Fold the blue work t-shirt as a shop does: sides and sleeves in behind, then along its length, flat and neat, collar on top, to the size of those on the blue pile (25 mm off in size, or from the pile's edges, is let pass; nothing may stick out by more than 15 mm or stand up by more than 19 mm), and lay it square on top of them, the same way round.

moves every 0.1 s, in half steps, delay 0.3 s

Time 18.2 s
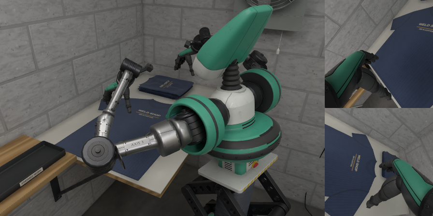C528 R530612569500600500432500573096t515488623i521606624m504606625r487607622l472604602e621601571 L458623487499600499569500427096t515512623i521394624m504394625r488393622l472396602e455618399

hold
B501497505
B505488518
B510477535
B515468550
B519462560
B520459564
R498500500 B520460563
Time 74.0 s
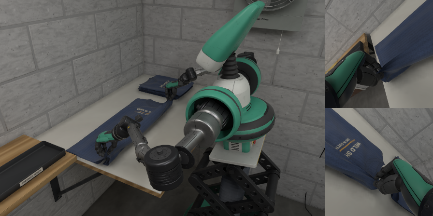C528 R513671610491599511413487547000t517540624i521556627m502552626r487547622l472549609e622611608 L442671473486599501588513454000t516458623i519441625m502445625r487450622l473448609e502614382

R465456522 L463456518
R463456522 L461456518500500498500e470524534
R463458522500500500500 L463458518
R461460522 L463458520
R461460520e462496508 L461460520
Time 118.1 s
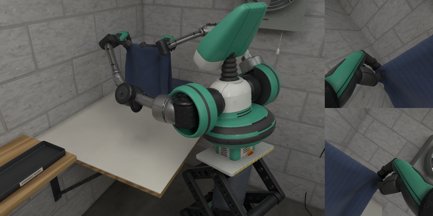C528 R506591593508572569515431571002t518541623i520560627m505557626r487549622l473551609e580555555 L454591608522572566480569431002t518458623i521441627m506443627r487451622l472451609e467615496

R508492536500484500500 L502492504502488500500
R508494538500484500500 L502494504500486500500
R508494538500486500500 L502494504500486500500
R506496540502486500500 L502494504500488500500
R505496542502484498500e536520534 L502494504502488500500
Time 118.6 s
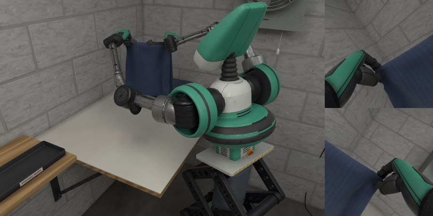C528 R508589602498571570504430571002t519541623i520560627m505557626r487549622l473551609e590554561 L455589610515571569489570430002t517458623i521441627m506443628r487451622l472451609e465617494

R503496542500484498500e536526536 L504494506502488500500
R503498544500486500500m499486493e534526532 L504496506500488500500
R501498544500486500500e532530532 L504496506500488498500
R501496542502484500500m500486493 L504494506502488498500
R501498542502484500500t502536479r500499500l500499500 L504498506502486500500
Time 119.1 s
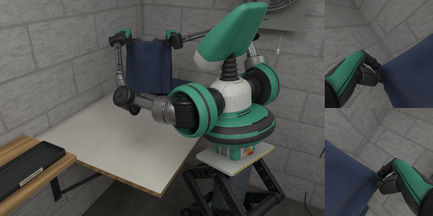C528 R509588615489571569493430571002t519542623i520560627m505556626r487549622l473551609e601560570 L455588612506571570498570429002t517459623i521441627m506442628r487451622l472451609e465617493

R501500542500486500500 L506498506500486500500
R499500542500486502500 L506498508500488500500
R497498544502486502500i499471487 L507498512502490500500
R497498544502488500500 L505498514500488500500
R495500544500488500500 L507500514500488500500
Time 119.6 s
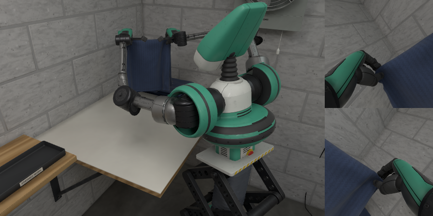C528 R508588626481571568484430569001t519542623i520560627m503556626r487548622l472550609e607564575 L456587613499571571507571429002t517459623i521441627m506442628r487451622l472451609e465618493

R495500544500486500500e510510507 L507498514500488502500
R495498546502486500500 L507500514500488502500
R493498549502486500500 L507498516502488500500
R491500549500486500500 L509500517502488500500
R491498549500488502500 L507500520500488500500
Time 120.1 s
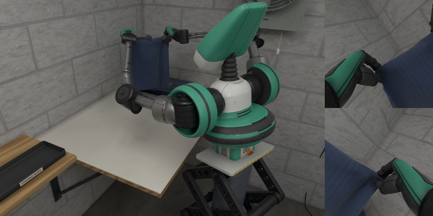C528 R506588638473570566475429566001t520542623i521560627m503556626r487548622l472550609e611568578 L457587617491570570514571431002t516459623i521441627m506442628r487451622l472451609e467617496

R491498549502488502500 L509498521500488500500
R489498551502486500500e490512507 L507498522502488500500r500502500
R489498551500486500500e486510505 L509498519502490500500
R487496549500488502500e482510505 L509500519500490502500e515486517
R485498549502488502500e476512505 L509498521500488502500
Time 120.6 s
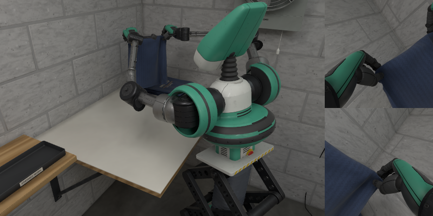C528 R504588652466570563467429562001t521542623i521560627m503555626r487548622l472550609e611573580 L459587623484570569521571433002t516459623i521441627m506442628r487451622l472451609e471616500

R487498545502488500500 L509496519502488500500
R488500541500490500500 L509500517500490500500
R488498533500492500500 L507500516500492500500
R490498527502494500500 L505500514500494500500
R493498518502494502500e486514505 L502498508
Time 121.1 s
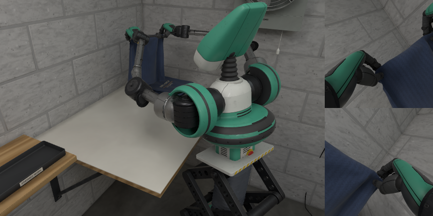C528 R500588665459570559460429558000t521542623i521560627m503555626r487548622l472550609e605576582 L461587628477570568528572436002t516459623i521441627m506442628r487452622l472451609e476613505

R497498510e492514506 L502496504502498500500
Re496508504
R500496500 L502498500
hold
hold
